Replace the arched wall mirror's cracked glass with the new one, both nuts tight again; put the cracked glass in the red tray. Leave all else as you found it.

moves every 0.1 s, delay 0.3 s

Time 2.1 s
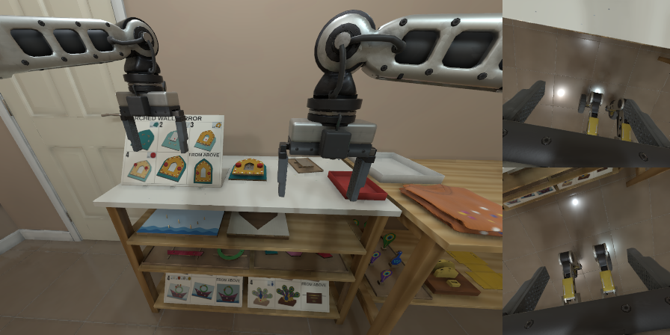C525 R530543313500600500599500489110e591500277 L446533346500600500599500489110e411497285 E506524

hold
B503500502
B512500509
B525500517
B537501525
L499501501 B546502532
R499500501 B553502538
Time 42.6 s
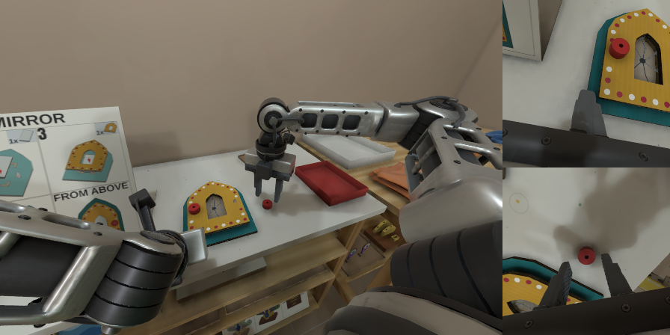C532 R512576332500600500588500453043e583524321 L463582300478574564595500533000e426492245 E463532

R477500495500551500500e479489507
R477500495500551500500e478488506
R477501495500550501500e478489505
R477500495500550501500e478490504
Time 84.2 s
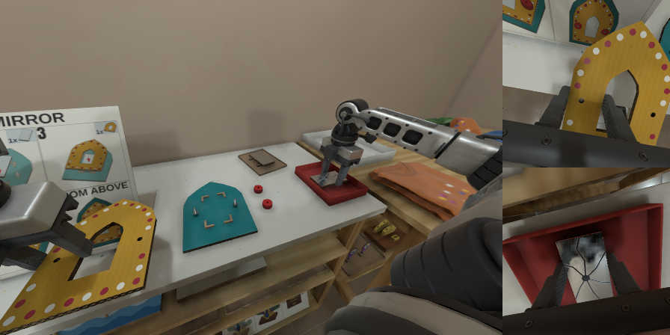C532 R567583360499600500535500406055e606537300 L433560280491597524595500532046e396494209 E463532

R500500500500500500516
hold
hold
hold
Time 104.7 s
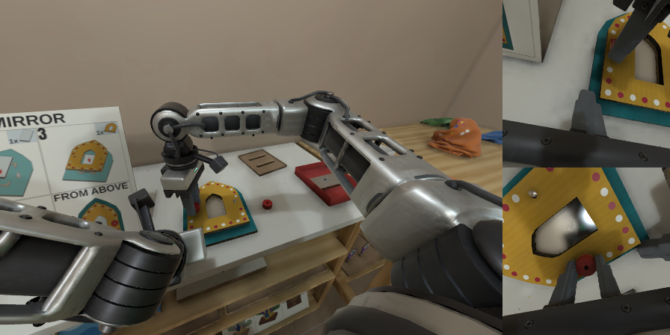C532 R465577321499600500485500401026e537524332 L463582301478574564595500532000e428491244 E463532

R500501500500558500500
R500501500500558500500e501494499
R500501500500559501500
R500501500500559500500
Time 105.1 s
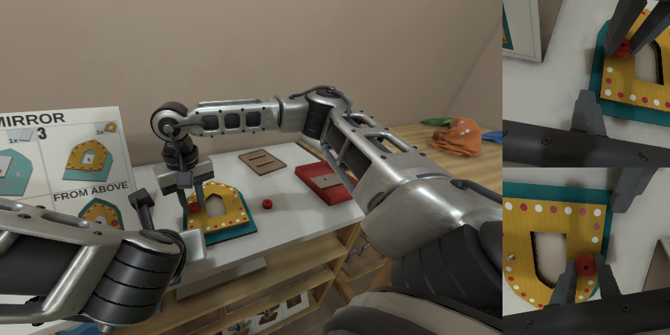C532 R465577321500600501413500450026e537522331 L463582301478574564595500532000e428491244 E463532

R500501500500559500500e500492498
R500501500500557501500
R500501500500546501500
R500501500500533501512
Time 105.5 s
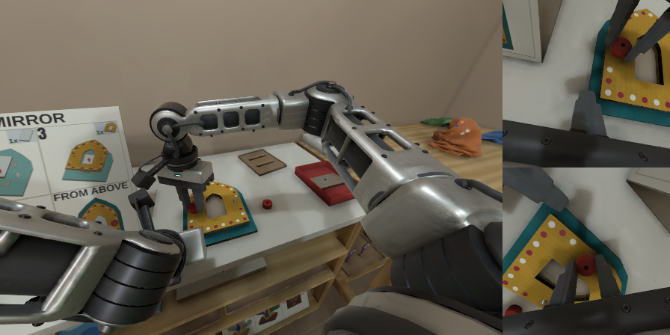C532 R465577321500600501407500536026e536519331 L463582301478574564595500532000e428491244 E463532

R500501500500517500500
R500501500500505500500
hold
R500500501500496501500
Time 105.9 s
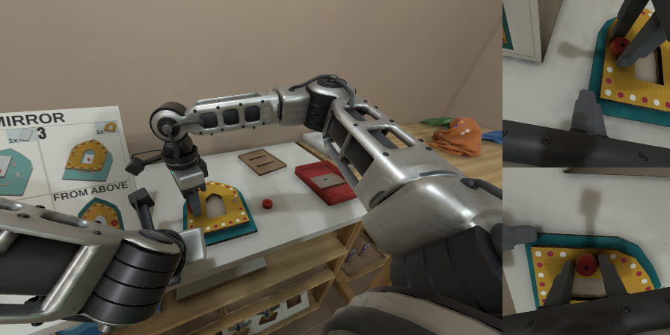C532 R465577321500600500445500583038e536517330 L463582301478574564595500532000e428491244 E463532

R499500501500475501500
R500500500500453500500
R500500500500443500500
R500500500500442500500
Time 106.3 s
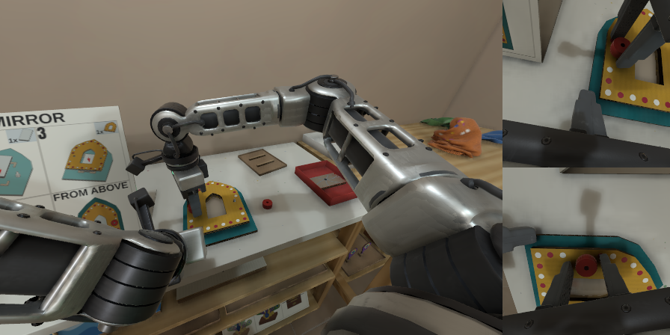C532 R465577321500600500440500580038e537517330 L463582301478574564595500532000e428491244 E463532

R500500501501442500500e501504501
R500500500501441500500
R499500500500441500500
R499500500500441500500
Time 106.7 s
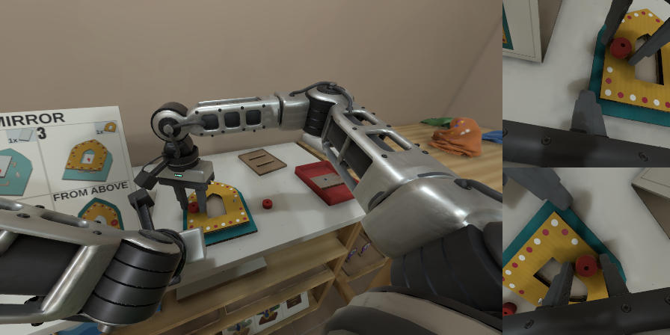C532 R465577321500600500400500508038e537520331 L463582301478574564595500532000e428491244 E463532

R500500500500441500500e499501500
R500500500500442500500
R500500500500442500500
R500501500500441500500
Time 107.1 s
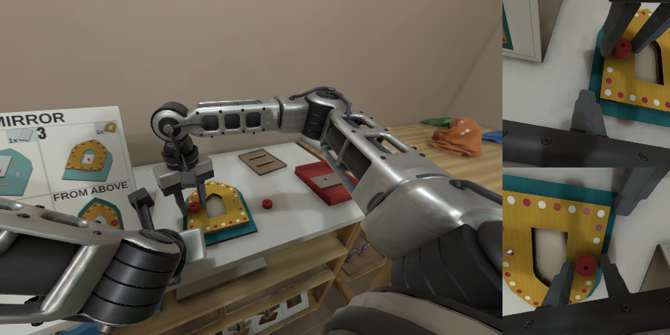C532 R465577321499600500432500427038e537522331 L463582301478574564595500532000e428491244 E463532

R500501501500441500500
R500500501500441500500
R500500500500442500500
R500500500500442500500e500500500
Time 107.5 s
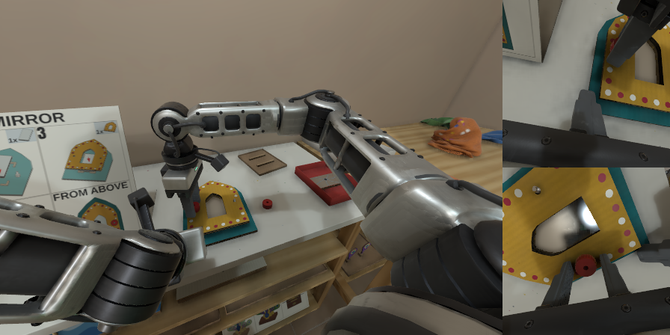C532 R465577321499600500514500401038e537523331 L463582301478574564595500532000e428491244 E463532

R500501500500441500500
R500500500500441500500
R500500500500441500500
R500500500500441500500
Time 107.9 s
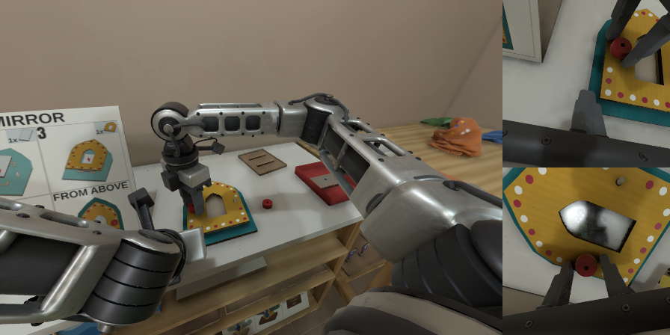C532 R465577321500600500586500448038e537525332 L463582301478574564595500532000e428491244 E463532

R500500500500442500500
R500501500500444500500e499501500
R500501500500453500500
R500500500500466500462
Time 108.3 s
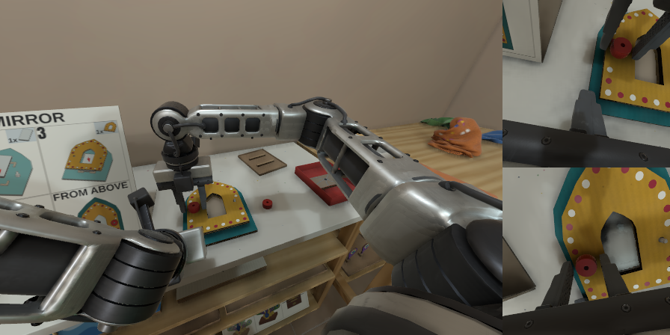C532 R465577321500600500594500535038e536527332 L463582301478574564595500532000e428490244 E463532

R500500500500482500500
hold
hold
R500500500500504500500
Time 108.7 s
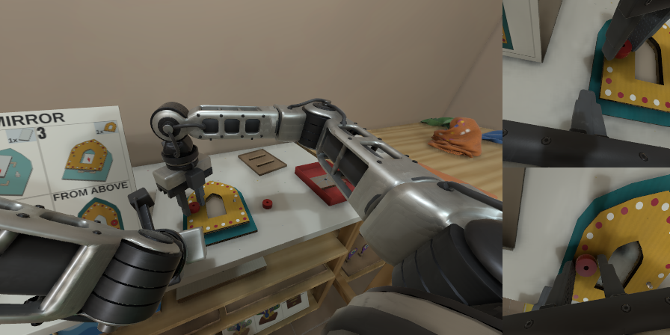C532 R465577321500600500556500583027e536528332 L463582301478574564595500532000e428491244 E463532

R500500500500525500500
R500500500500547500500
R500500500500557500500
R500500500500558500500e500493499
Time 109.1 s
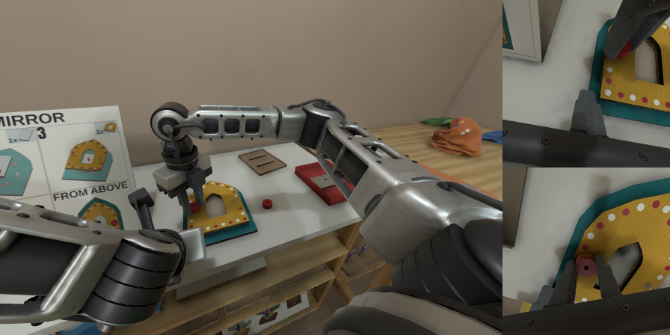C532 R465577321500600500560500580027e536528332 L463582301478574564595500532000e428491244 E463532

R500500500500559500500
R500500500500559500500
R500500500500559500500
R500500500500559500500
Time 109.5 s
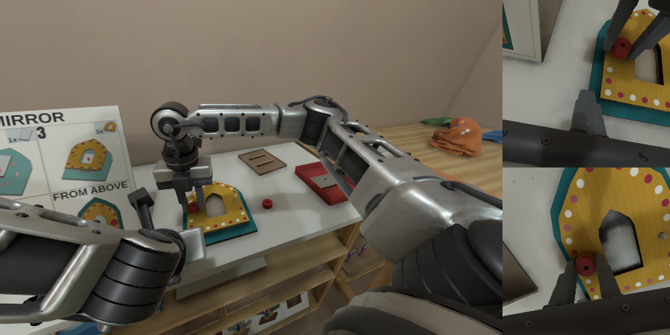C532 R465577321500600500600500507027e536526332 L463581301478574564595500532000e428490244 E463532

R500500500500558500500
R500500500500558500500
R500500500500559500500e500493499
R500500500500559500500
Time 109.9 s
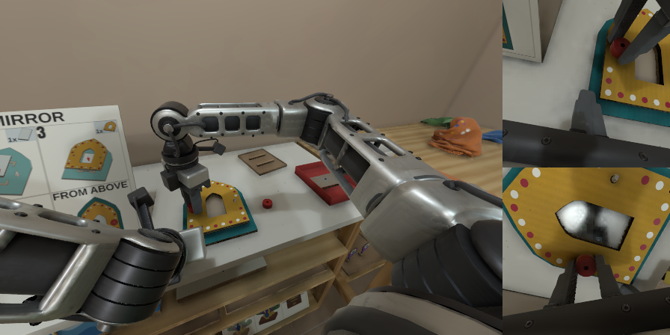C532 R465577321500600500568500427027e537525332 L463581301478574564595500532000e428490244 E463532

R500500500500559500500
R500500500500559500500
R500500500500559500500
R500500500500558500500
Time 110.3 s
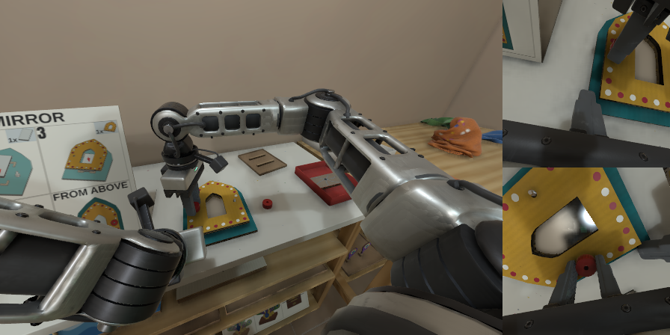C532 R465577321500600500485500401027e537523331 L463582301478574564595500532000e428490244 E463532

R500500500500558501500e501493499
R500500500500559501500
R500500500500559500500
R500500500499559500500
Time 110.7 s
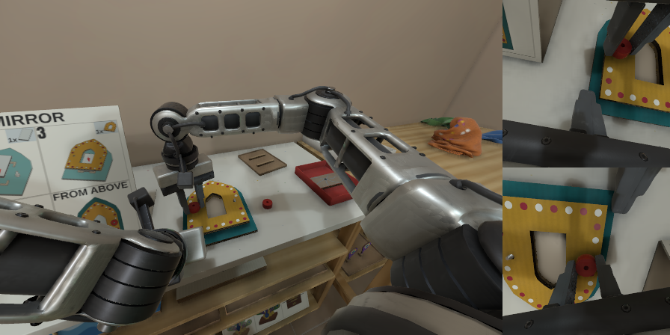C532 R465577321500600501414500449027e537522331 L463582301478574564595500532000e428490244 E463532

R500500500500559501500
R500500500500557501500e500492498
R500500500500546501500
R500500500500533501511
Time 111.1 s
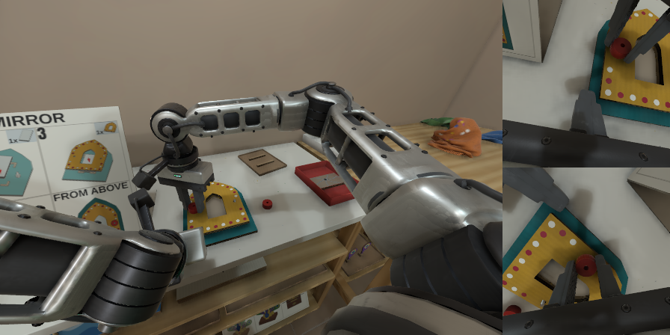C532 R465578321500600501407500536027e537520331 L463582301478574564595500532000e428491244 E463532

R499500500500518500500
R499500500500506500500
hold
R501501501500500501500
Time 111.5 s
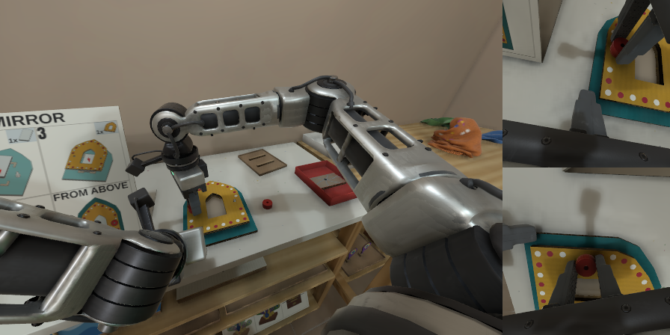C532 R465578321500600500444500583038e536517330 L463582301478574564595500532000e428491244 E463532

hold
R500500500
hold
hold
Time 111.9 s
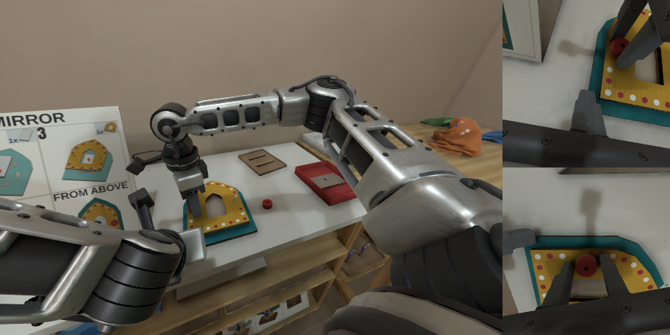C532 R465578321500600500447500585038e536517330 L463582301478574564595500532000e428491244 E463532

R500500501500475500500
R500500501500450500500
R500500500500442500500
R500501500500442500500
R500500500500441500500e501504501
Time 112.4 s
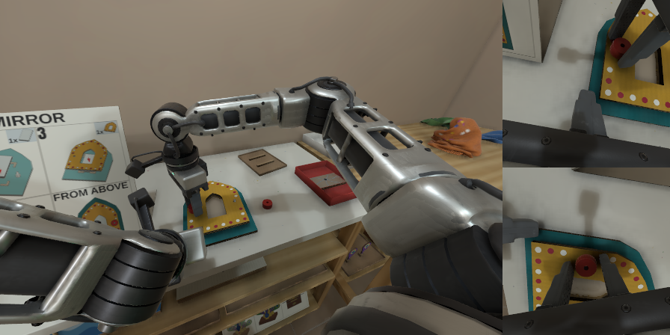C532 R465578321500600500426500568038e537518330 L463582301478574564595500532000e428491244 E463532

R500500500501441500500
R499500500501442500500
R500501500500442500500
R500500500500441500500
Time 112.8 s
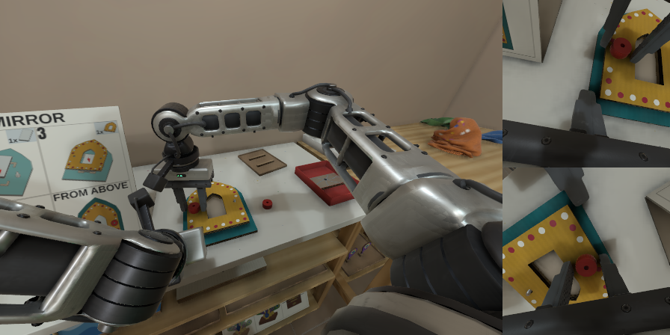C532 R465578321500600500401500485038e537520331 L463582301478574564595500532000e428491244 E463532

R500500500500441500500e499501500
R500500500500441500500
R500500500500441500500
R500500500500442500500
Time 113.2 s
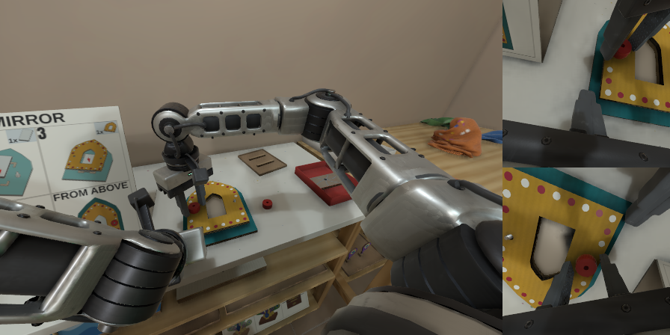C532 R465578321499600500449500414038e537523331 L463582301478574564595500532000e428491244 E463532

R500500500500442500500
R500500500500441500500
R500500501500441500500e499501500
R500501501500441500500
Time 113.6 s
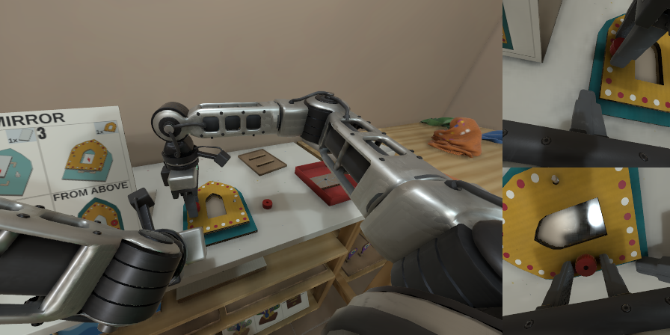C532 R465577321500600500535500406038e537524332 L463582301478574564595500532000e428491244 E463532

R500500500500441500500
R500500500500442500500
R499500500500442500500
R500501500500441500500
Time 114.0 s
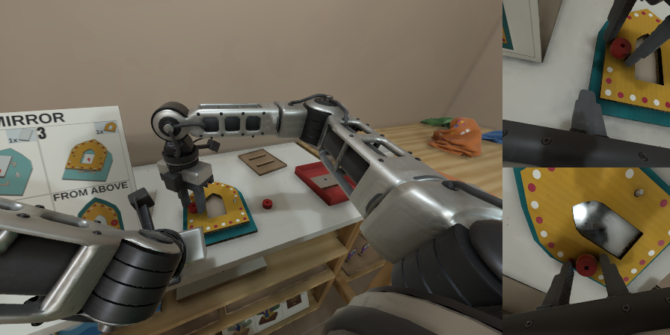C532 R465577321500600499595500469038e537526332 L463582301478574564595500532000e428491244 E463532

R500500500500443500500e500500500
R500500500501455500500
R500500500501469500462
R500500500500483500500
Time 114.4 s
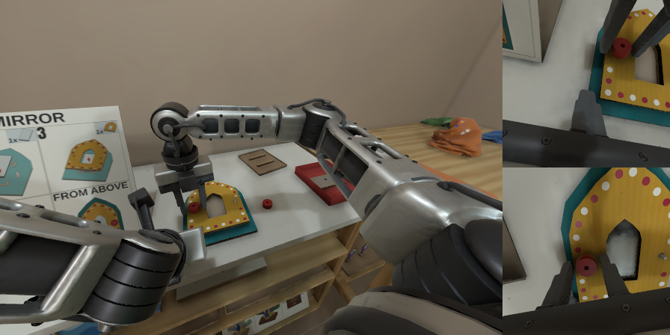C532 R465577321500600499584500554038e536528332 L463582301478574564595500532000e428491244 E463532

hold
hold
R500500500499504500500
R500500500499525500500
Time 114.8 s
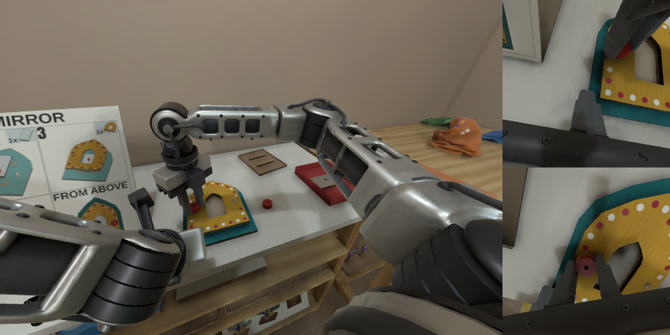C532 R465577321500600500556499583026e536528332 L463582301478574564595500532000e428490244 E463532

R500500500499547500500
R500500500499557500500
R500500500500559500500e502496500
R500500500500559501500
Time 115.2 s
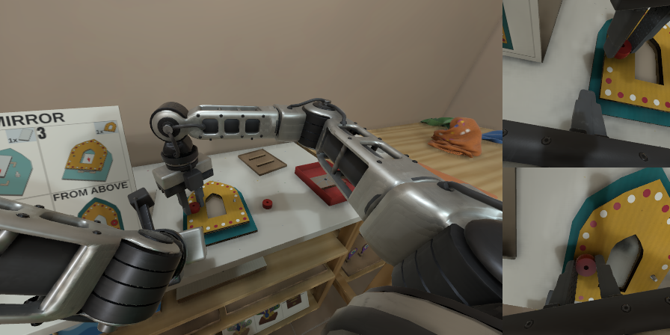C532 R465577321500600500575500566026e536528332 L463582301478574564595500532000e428491244 E463532

R500500500500558501500
R500500500500558501500e500494499
R500500500500559501500
R500500500500559501500
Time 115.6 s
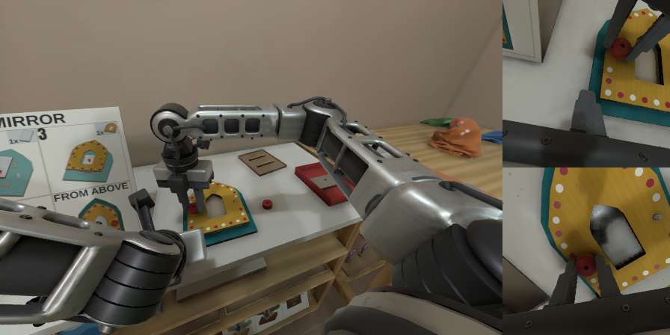C532 R465578321500600500599500483026e536527332 L463582301478574564595500532000e428491244 E463532

R500500500500559501500
R500500500500559501500
R500500500500559501500
R500501500500559500500e501494499
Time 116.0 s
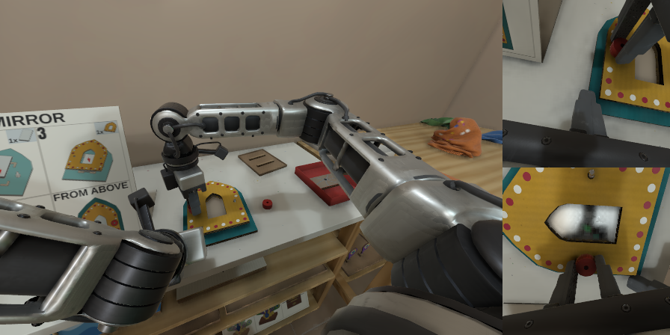C532 R465578321500600500548500412026e536525332 L463582301478574564595500532000e428491244 E463532

R500501500500558500500
R500500500500558500500
R500500500500559500500
R500500500500559500500
